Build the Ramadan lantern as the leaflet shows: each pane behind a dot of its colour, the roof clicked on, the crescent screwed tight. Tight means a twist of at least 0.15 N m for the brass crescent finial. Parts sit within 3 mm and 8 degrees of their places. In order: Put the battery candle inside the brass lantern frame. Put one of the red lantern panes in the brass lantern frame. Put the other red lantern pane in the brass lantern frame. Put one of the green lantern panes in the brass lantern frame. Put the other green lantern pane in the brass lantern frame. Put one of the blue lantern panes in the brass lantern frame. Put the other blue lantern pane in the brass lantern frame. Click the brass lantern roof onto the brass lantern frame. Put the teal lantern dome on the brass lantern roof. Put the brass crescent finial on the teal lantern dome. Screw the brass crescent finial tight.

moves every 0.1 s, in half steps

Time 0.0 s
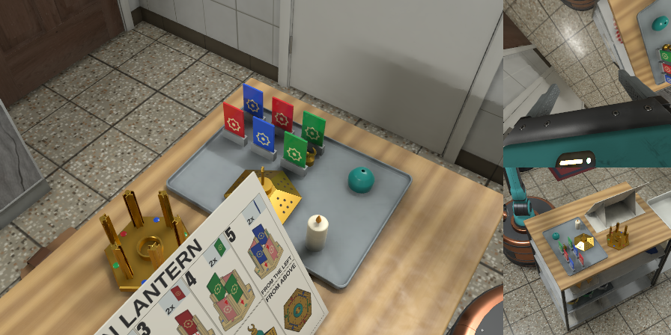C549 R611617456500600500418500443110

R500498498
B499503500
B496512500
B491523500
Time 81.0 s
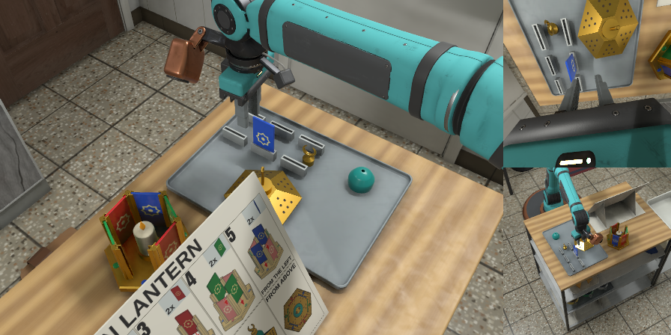C549 R497662417500600500447499415030

R556522547500514500500
R534520527502508500500
R519514514
hold
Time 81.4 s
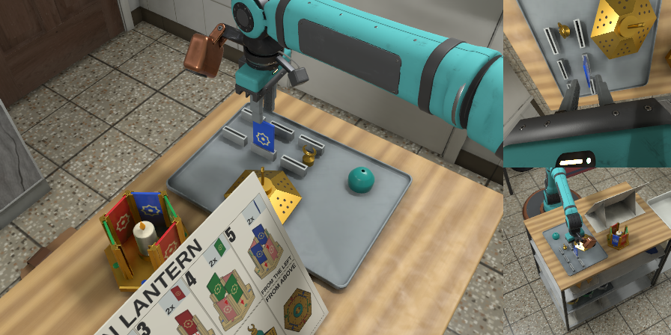C549 R502665422499600500443500418030

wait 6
R500498498
hold
hold
R500506498
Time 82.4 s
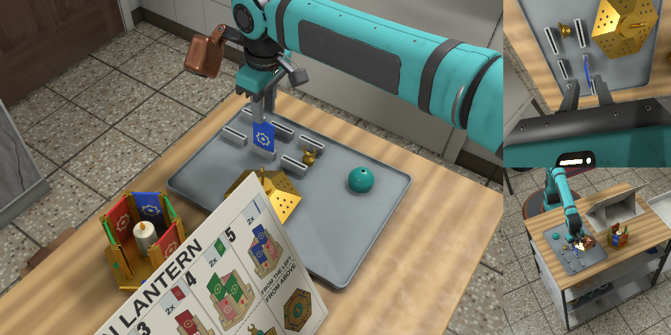C549 R502665422500600500443500418030

R500516498
R500532498
R500542498500502500500
R500542498
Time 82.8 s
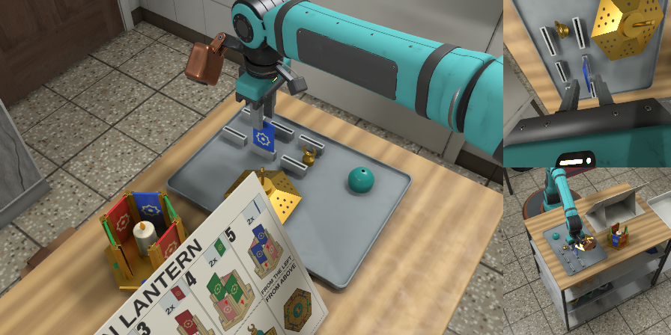C549 R502670422500600500443500418030

R502534498
R502520498500500500500
hold
hold
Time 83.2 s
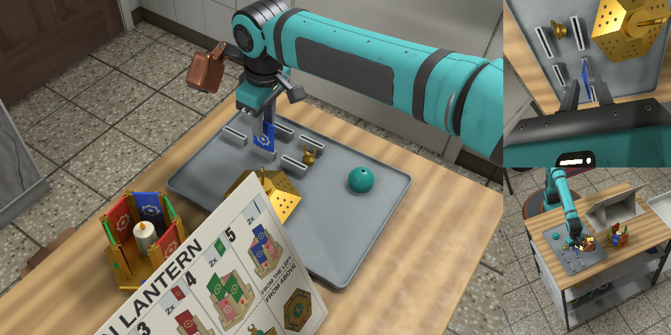C549 R502674422500600500443500418030

R502498498500500500470
R502498498
hold
hold
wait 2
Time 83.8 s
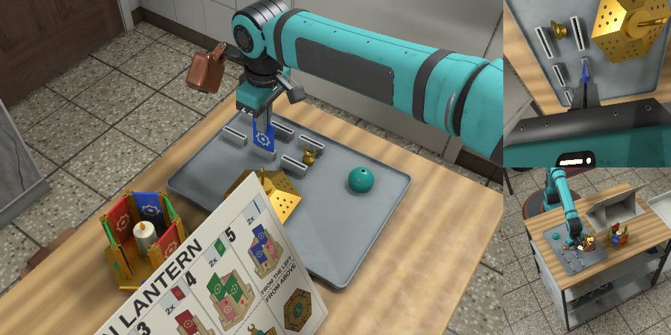C549 R502674421500600500443500418003

R500486500
R500468498
R500440496500498500500
R497418490500496500500
